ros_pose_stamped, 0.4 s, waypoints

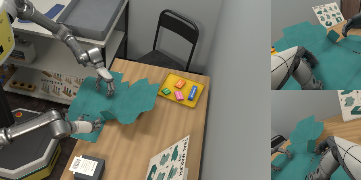R 621 -123 823, -10 85 -52, 99 5 -12, 66, tips 12 10 134, 25 92 135, 7 92 135, -11 93 131. L 620 116 782, -5 -34 -94, -95 32 -7, 56, tips 13 -14 133, 25 -87 135, 7 -87 135, -11 -87 131. Base. Camera 1025 -1110 2137, -12 69 -72, 97 22 5
right_pose: {position: {x: 0.6215, y: -0.1226, z: 0.8231}, orientation: {x: -0.624, y: -0.611, z: -0.297, w: 0.387}}
right_gripper: {position: 0.0660}
right_thumb: {thumb_x: 0.0119, thumb_y: 0.0098, thumb_z: 0.1341}
right_index: {index_x: 0.0252, index_y: 0.0922, index_z: 0.1353}
right_middle: {middle_x: 0.0066, middle_y: 0.0918, middle_z: 0.1348}
right_ring: {ring_x: -0.0111, ring_y: 0.0930, ring_z: 0.1312}
left_pose: {position: {x: 0.6196, y: 0.1161, z: 0.7820}, orientation: {x: 0.570, y: -0.802, z: 0.127, w: 0.122}}
left_gripper: {position: 0.0563}
left_thumb: {thumb_x: 0.0127, thumb_y: -0.0141, thumb_z: 0.1334}
left_index: {index_x: 0.0249, index_y: -0.0865, index_z: 0.1353}
left_middle: {middle_x: 0.0067, middle_y: -0.0868, middle_z: 0.1350}
left_ring: {ring_x: -0.0113, ring_y: -0.0869, ring_z: 0.1310}
base: {forward: 0.0000, left: 0.0000, turn_left: 0.000}

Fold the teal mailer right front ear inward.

right_pose: {position: {x: 0.5300, y: -0.1549, z: 0.8148}, orientation: {x: -0.615, y: -0.586, z: -0.348, w: 0.397}}
right_gripper: {position: 0.0653}
right_thumb: {thumb_x: 0.0117, thumb_y: 0.0109, thumb_z: 0.1341}
right_index: {index_x: 0.0248, index_y: 0.0909, index_z: 0.1354}
right_middle: {middle_x: 0.0067, middle_y: 0.0911, middle_z: 0.1349}
right_ring: {ring_x: -0.0111, ring_y: 0.0926, ring_z: 0.1312}
left_pose: {position: {x: 0.6189, y: 0.1167, z: 0.7729}, orientation: {x: 0.572, y: -0.802, z: 0.128, w: 0.120}}
left_gripper: {position: 0.0404}
left_thumb: {thumb_x: 0.0137, thumb_y: -0.0190, thumb_z: 0.1332}
left_index: {index_x: 0.0251, index_y: -0.0873, index_z: 0.1353}
left_middle: {middle_x: 0.0067, middle_y: -0.0874, middle_z: 0.1355}
left_ring: {ring_x: -0.0115, ring_y: -0.0864, ring_z: 0.1314}
base: {forward: -0.0001, left: 0.0001, turn_left: 0.000}
